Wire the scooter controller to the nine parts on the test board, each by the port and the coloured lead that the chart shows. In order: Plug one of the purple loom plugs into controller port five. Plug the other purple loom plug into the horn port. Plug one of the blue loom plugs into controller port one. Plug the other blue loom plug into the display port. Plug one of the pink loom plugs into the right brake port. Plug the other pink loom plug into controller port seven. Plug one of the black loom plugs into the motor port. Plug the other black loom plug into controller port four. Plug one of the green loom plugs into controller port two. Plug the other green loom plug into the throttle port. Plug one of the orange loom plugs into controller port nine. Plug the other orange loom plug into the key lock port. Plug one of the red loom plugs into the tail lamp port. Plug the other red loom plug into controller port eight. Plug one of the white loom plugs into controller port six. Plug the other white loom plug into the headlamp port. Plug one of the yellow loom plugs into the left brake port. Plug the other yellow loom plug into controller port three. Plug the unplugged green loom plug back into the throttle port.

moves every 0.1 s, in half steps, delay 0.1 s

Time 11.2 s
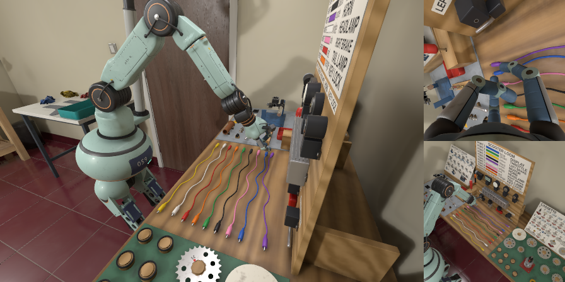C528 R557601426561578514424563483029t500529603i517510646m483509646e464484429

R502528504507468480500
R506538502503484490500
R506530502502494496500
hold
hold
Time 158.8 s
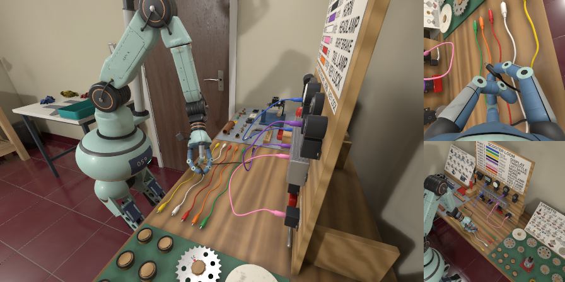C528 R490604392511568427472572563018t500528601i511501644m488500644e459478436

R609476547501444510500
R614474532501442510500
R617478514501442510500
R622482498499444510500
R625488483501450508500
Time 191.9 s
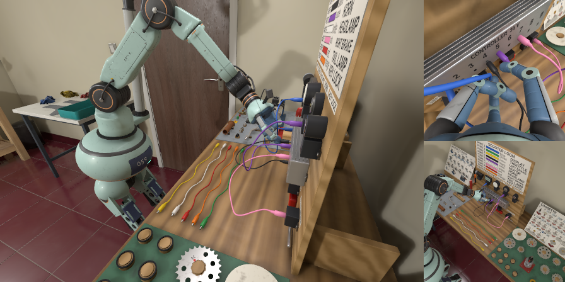C528 R553572388546552429417553485029t500528602i517510647m483509647e460479437

hold
hold
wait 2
Ri486492495m514492495
Ri482490490m518490490
Ri483490489m518490489
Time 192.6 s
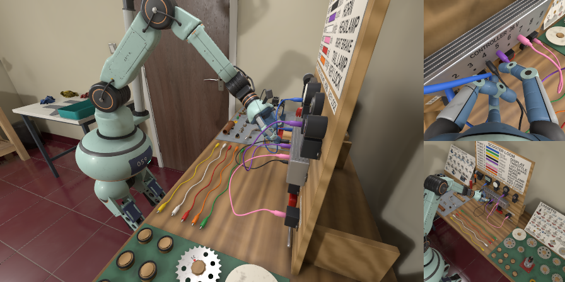C528 R552572388546552429417553485021t500528602i511507645m488506645e460479437

Ri484490488m517491488
Ri483492488m518493488
Ri483494488m518495488
hold
Rt500500499m518497489
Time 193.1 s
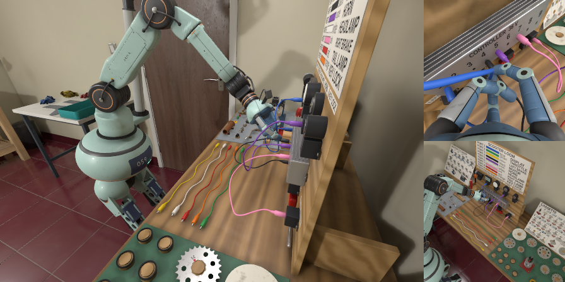C528 R552572388546553429416553485014t500528603i508501642m492500642e460479437

Rt500500498
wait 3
R510500493
R515502491498500500500
R521500489
R525498490
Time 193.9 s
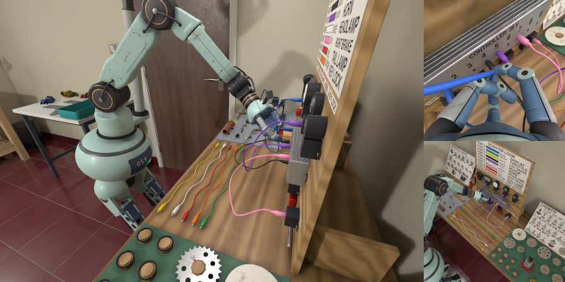C528 R553572388546552428416552485015t500528600i509503642m492503642e461480437

R527500490
R527500488
R525500488
R523498488
hold
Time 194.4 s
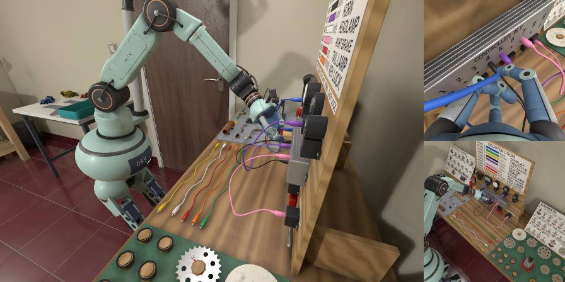C528 R555571387545553428416552485019t500528601i509508643m492508643e462481437

R515502489500498498500t500500501
R499506492
R486508497
R488506499
Rt500500501
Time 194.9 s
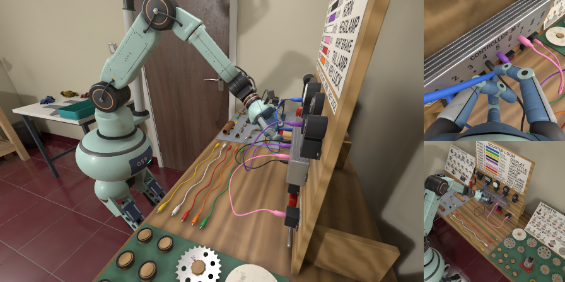C528 R553572387546553428416552485014t500528601i508501642m492501642e461480436

Ri482497489m518498490
R498498500t500500499
Ri502502499m498502499
Ri509505499m491505499
hold
Ri509505499m491505498
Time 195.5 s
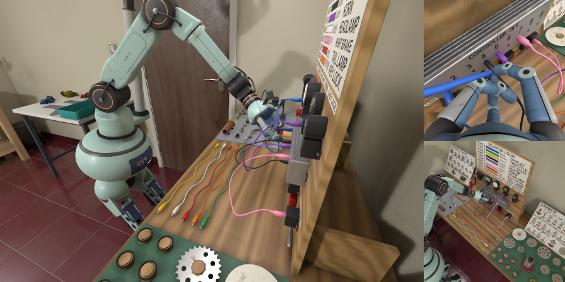C528 R552572387546552428416553485019t500528601i512502640m489502641e460480436

Rt500500501i506505504m493506503
Rt500500502i502504505m498504505
Ri498502504m502502504
Ri498502503m502501503
Rm502501502
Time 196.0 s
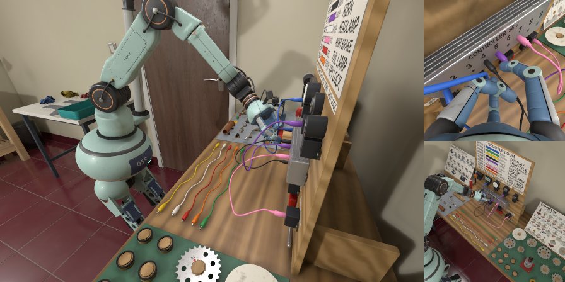C528 R552572387546552428416553485029t500528602i518508645m483509644e460480436

hold
hold
R489488515
R474474532
R455456543
R437444544
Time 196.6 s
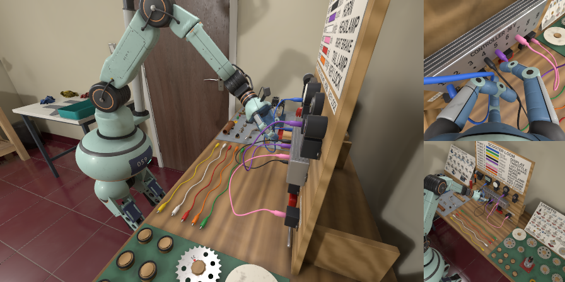C528 R550570390546552428416553485029t500528603i517510646m484510646e458477438

R416438528
R398436505500502500500
R388446476502508498500
R385460454504518494500
R388474445507534485500
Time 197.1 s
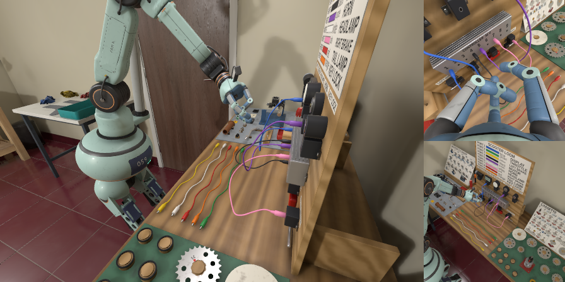C528 R526554395546552428417554486029t500528603i517510646m484510646e434462440

R394488447508550477500
R399506453510558473500
R405520460512560473500
R411534466510560473500
R416550470510560473500
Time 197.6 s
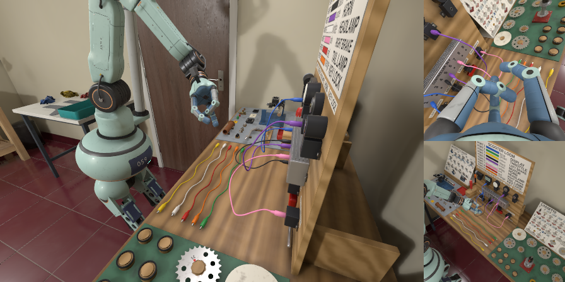C528 R497552382523551417433570524029t500528603i517510646m484510646e422457439

R424564471512562471500
R432576471512562471500
R444584472510560473500
R452588473512558473500
R462592473512558473500
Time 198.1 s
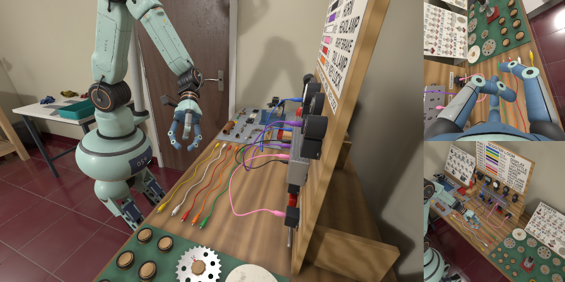C528 R476570374492557418478579558029t500528603i517510646m484510646e434462435

R470596468510556473500
R487600463508546477500
R507598459509536481500
R539578455505520490500
R567554455502508496500
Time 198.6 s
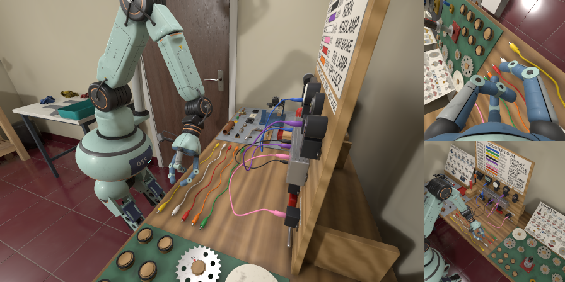C528 R470598365471568433525573564029t500528603i517510646m484510646e453476422

R583530460
R586514464
R572508471
R551506481
R525502490500498498500
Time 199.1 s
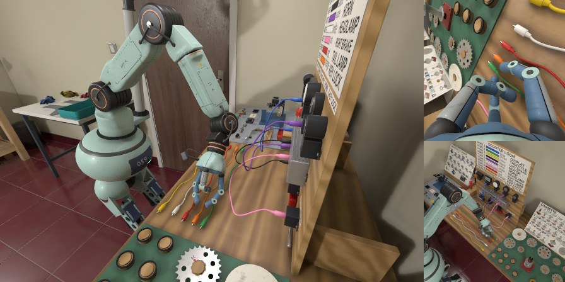C528 R490606355469569435529572563029t500528603i517510646m484510646e464491416

hold
hold
hold
R495506482500502500500
R490516465500506500500
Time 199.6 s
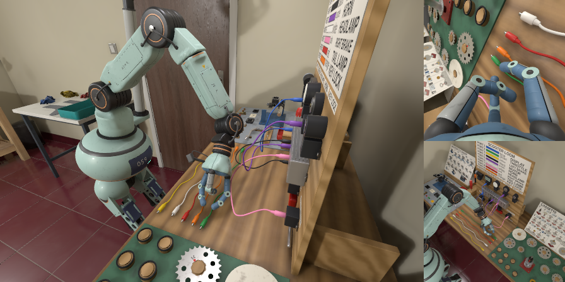C528 R493607353470570435529572564029t500528603i517510646m484510646e465492415

R487524463500508500500
R492526470500506500500
R497520484500504500500
R504512494500500500500
R510506495500488500500
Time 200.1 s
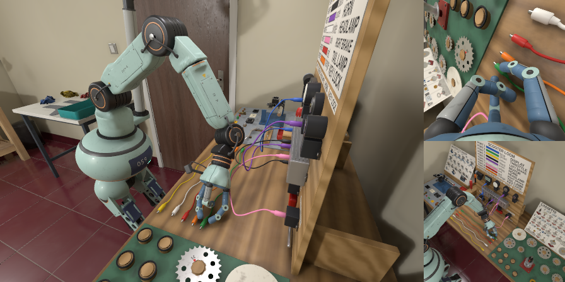C528 R491612346466570437532572562029t500528603i517510646m484510646e467498410

R512504493500478500500
R508506497500484498500
R500510500i499500501
R498514502500498500500i498501501
R498516500
